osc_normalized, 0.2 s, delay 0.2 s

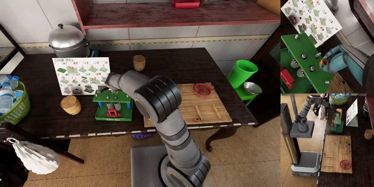R 503 275 959, 0 0 -100, 99 15 0, 19, tips 13 23 104, 19 53 105, 4 56 105. Base. Camera 14 154 1544, 61 -4 -79, -7 -100 0

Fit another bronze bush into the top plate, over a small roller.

[-0.010, 0.047, -0.041, 0.000, 0.000, 0.000, 0.89, 0.000, 0.000, 0.000, 0.000, 0.000, 0.000, 0.000, 0.000, 0.000, 0.000, 0.000, 0.000]
